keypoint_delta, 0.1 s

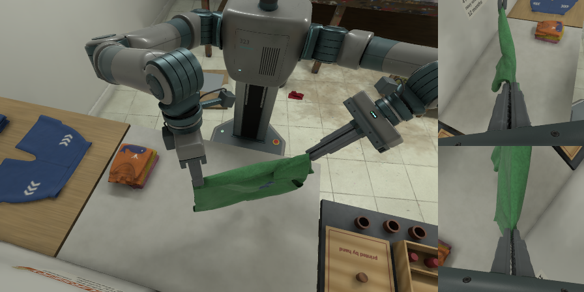R -60 494 214, 5 97 -23, 23 -24 -94, 4. L 223 498 279, -69 70 -17, -23 0 97, 3. Base. Camera 875, -2 85 52, 100 2 0

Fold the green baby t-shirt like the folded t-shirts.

R500496501501499495498501504 L500497499498499507500499498 B500500500
